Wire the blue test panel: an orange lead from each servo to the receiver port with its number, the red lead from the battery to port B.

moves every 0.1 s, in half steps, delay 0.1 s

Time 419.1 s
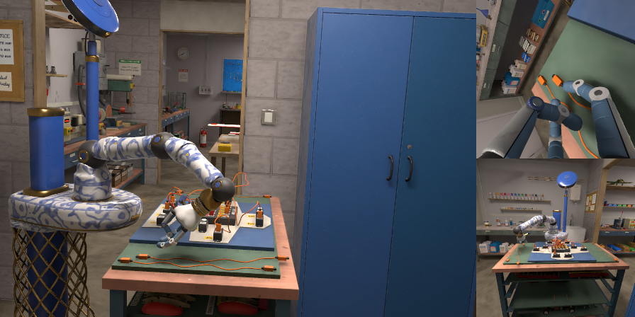C508 R444618592424565501565576499033t500528602i520511646m480511647e439555647

R497510500
hold
R500500500
hold
R497500500
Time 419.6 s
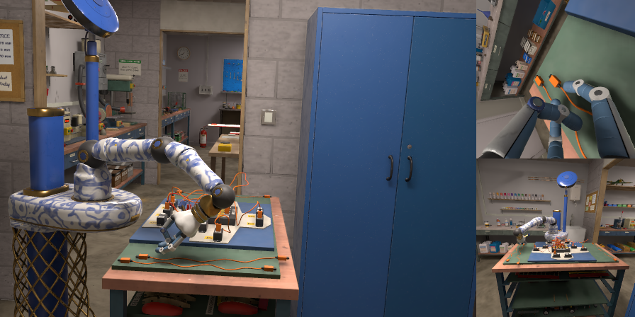C508 R444620591423564501564577499033t500528602i520511646m480511647e439555647

R487508497
R472514494500498500500
R461520493
R458522493500496500500
R467522494
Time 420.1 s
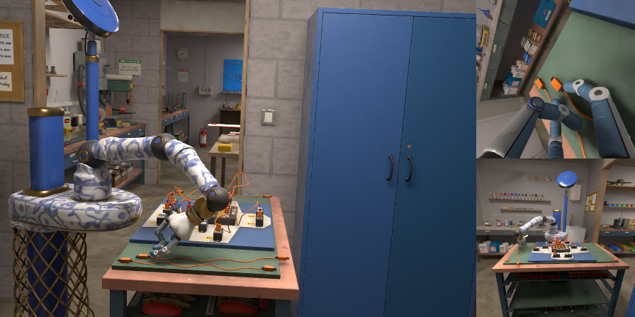C508 R439623590423564500564577499033t500528602i520511646m480511647e439553648

R482518497
R489514499
R493512501
hold
Ri501502501m499503501
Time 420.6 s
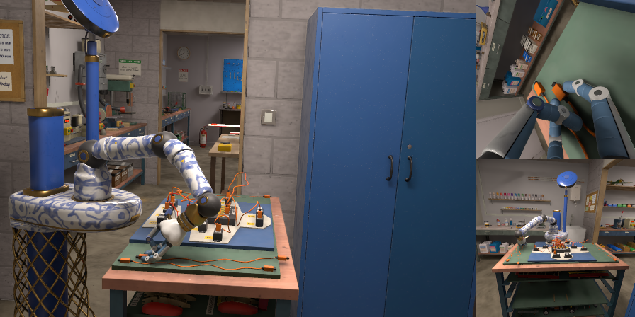C508 R433627590423564499564577500031t500528602i519510646m481509646e439551649

Ri501505502m499506501
Ri502507502m498509501
Ri492500501m509501501
Rm509500501
Ri492500501
Ri491500500
Ri491500500
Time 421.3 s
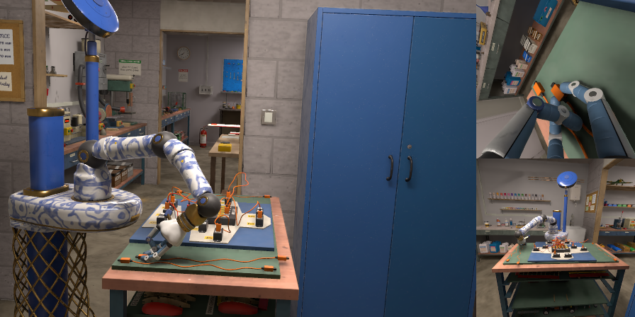C508 R433627590423564499564577500025t500528602i515508648m485508648e439551649

Ri489500499
hold
Ri491501498
hold
Ri492502497
